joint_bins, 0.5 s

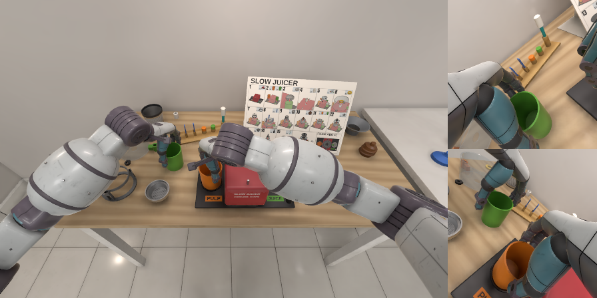R joints 71 31 -65 123 28 -86 54, 603 45 101, -1 2 -100, 94 35 0, 73, tips 22 11 153, 34 104 155, 9 103 154. L joints 52 42 -32 116 34 -79 32, 693 206 86, -1 -1 -100, -98 17 0, 98, tips 22 1 153, 33 -117 155, 9 -117 154. Torso joints 464. Base. Head 0 48. Camera 203 0 642, 67 0 -74, 0 -100 0

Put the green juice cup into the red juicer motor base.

127 128 128 127 127 129 128 128 127 113 129 129 136 128 128 135 129 128 128 128 128 128 128 128 177 128 121 128 128 134 128 128 135 128 128 128 128 128 128 128
